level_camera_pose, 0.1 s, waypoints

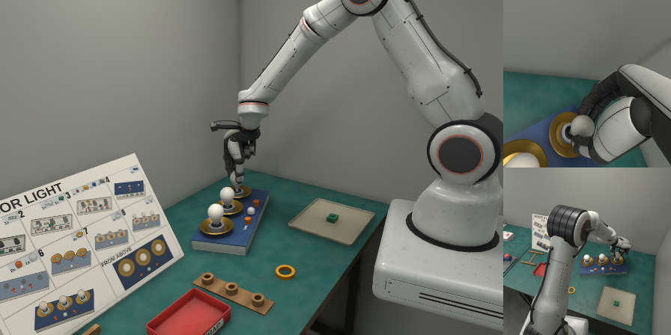R -57 482 1137, 1 100 0, -31 0 95, 35, tips 22 36 176, 34 92 178, 9 92 177, -14 59 80, -31 59 72. Base. Camera 594, 0 37 93, 100 1 0
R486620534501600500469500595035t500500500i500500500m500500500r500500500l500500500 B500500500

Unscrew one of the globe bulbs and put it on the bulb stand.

R486619534500600499460500592020t500517496i498491498m500492497r500502499l501499501
